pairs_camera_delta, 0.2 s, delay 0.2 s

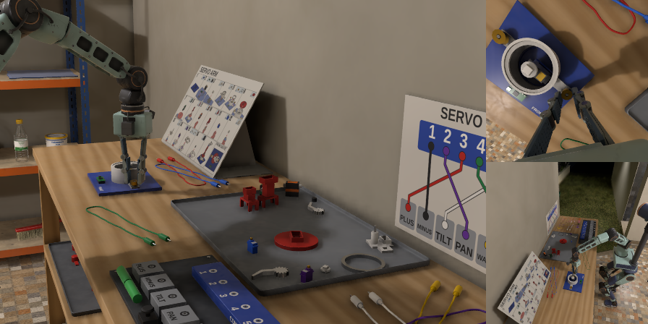R -310 40 1776, -2 97 25, 98 6 -17, 25. Base. Camera 540, 1 -97 -25

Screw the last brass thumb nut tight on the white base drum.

position x=+1 y=+0 z=-1 grip=+15 | base forward=+0 left=+0 turn_left=+0.0
